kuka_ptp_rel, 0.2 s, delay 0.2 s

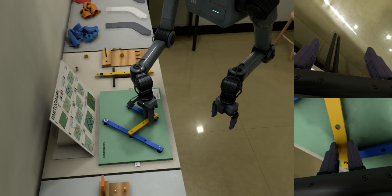R joints 16 -8 -18 70 -51 -81 -113, 445 20 55, -1 18 -98, 6 -98 -18, 21. L joints -31 -3 9 130 14 -99 -23, 242 308 128, 0 0 -100, 0 100 0, 94. Torso joints 536. Base. Camera 1185 871 1220, -48 -56 -67, -76 65 0

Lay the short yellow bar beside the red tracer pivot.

R: PTP_REL {A1 0.16, A2 0.49, A3 -0.64, A4 -0.59, A5 0.49, A6 0.94, A7 -0.05}
R: GRIP(0.0)
